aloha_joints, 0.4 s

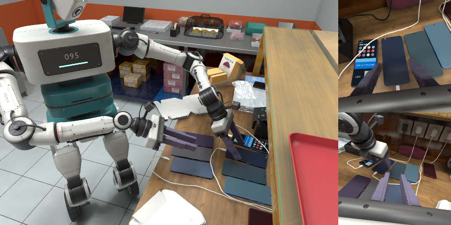R joints 64 -4 -86 78 -159 29 46, 510 303 889, 46 81 -35, 87 -49 0, 30. L joints 37 66 -44 98 38 -74 -112, 546 510 801, 46 37 -81, 63 -78 0, 80. Torso joints 299. Camera 1004 -55 1452, -72 38 -58, 46 89 1
[0.654, 1.150, -0.763, 1.708, 0.657, -1.285, -1.954, 0.62, 1.108, -0.068, -1.493, 1.365, -2.781, 0.508, 0.806, 0.23, 0.299]

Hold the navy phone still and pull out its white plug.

[0.639, 1.131, -0.775, 1.675, 0.634, -1.250, -1.949, 0.62, 1.108, -0.068, -1.493, 1.365, -2.781, 0.508, 0.806, 0.23, 0.299]
